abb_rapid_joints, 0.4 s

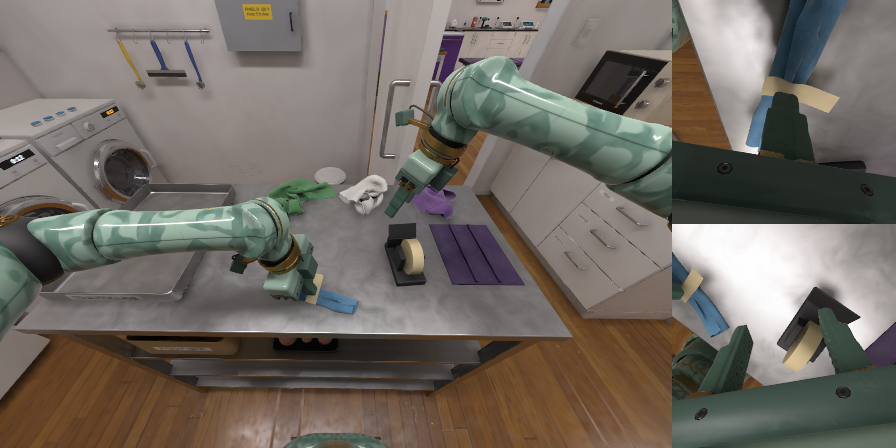R joints 99 40 -78 101 127 -103 45, 513 -129 187, 10 27 -96, 76 -64 -10, 60. L joints 84 36 -89 121 100 -86 8, 401 54 43, 5 -29 -96, 98 -19 10, 0. Torso joints 299. Base. Head 0 45. Camera 163 0 477, 71 0 -71, 0 -100 0
T_ROB_R: MoveAbsJ [99.0,39.8,-77.9,101.5,126.9,-103.3,45.4], vmax, fine, tool0;
T_ROB_R: g_MoveTo 59.7;
T_ROB_L: MoveAbsJ [84.3,35.6,-88.8,120.5,100.1,-86.2,8.3], vmax, fine, tool0;
T_ROB_L: g_MoveTo 0.0;
Set_torso [299.2];
Set_base [0.0,0.0,0.0];
Set_head [0.0,45.0];

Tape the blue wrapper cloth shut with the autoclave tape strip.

T_ROB_R: MoveAbsJ [105.3,41.5,-83.0,104.4,124.3,-106.6,60.4], vmax, fine, tool0;
T_ROB_R: g_MoveTo 59.6;
T_ROB_L: MoveAbsJ [88.9,30.5,-93.3,119.4,102.3,-93.1,15.6], vmax, fine, tool0;
T_ROB_L: g_MoveTo 0.2;
Set_head [-0.1,45.0];
